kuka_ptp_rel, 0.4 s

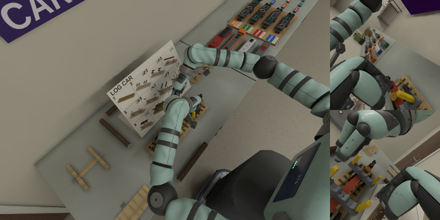R joints 79 36 -55 58 139 -84 -37, 585 -52 1024, -1 18 -98, -2 98 18, 0, tips 18 37 68, 15 39 104, 5 37 63. L joints 73 32 -52 87 113 -72 -8, 485 -56 1022, 0 -16 -99, -2 99 -16, 0, tips 18 -37 67, 15 -40 104, 5 -37 62. Torso joints 273. Base. Camera 301 310 1711, 36 -34 -87, -74 -67 -4

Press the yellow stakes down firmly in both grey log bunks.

R: PTP_REL {A1 -0.34, A2 -0.28, A3 0.06, A4 -0.14, A5 -0.49, A6 0.41, A7 -0.50}
L: PTP_REL {A1 -0.25, A2 -0.06, A3 0.03, A4 -0.30, A5 -0.01, A6 0.03, A7 -0.47}
